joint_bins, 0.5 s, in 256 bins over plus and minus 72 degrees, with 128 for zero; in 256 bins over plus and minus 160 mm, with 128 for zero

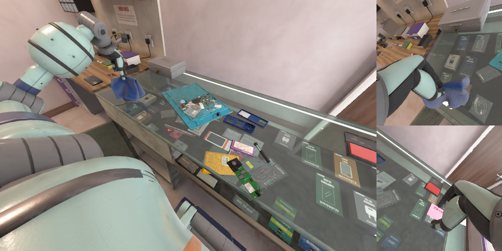R joints 106 81 -74 130 84 -88 49, 429 -330 213, -2 0 -100, 100 0 -2, 21, tips 15 21 125, 15 72 126, 6 43 74, -10 41 66. L joints -38 80 62 100 62 -95 47, 391 651 140, -8 -10 -99, -60 -79 13, 0, tips 14 -37 124, 17 -54 123, 7 -45 62, -10 -43 56. Torso joints 317. Camera 111 49 413, 55 42 -72, 60 -80 -1

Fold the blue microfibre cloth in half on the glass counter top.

128 128 128 128 128 128 128 57 128 128 128 128 128 128 128 128 128 128 128 128 128 140 120 123 144 116 167 0 128 128 128 128 128 128 128 128 128 128 128 128 128
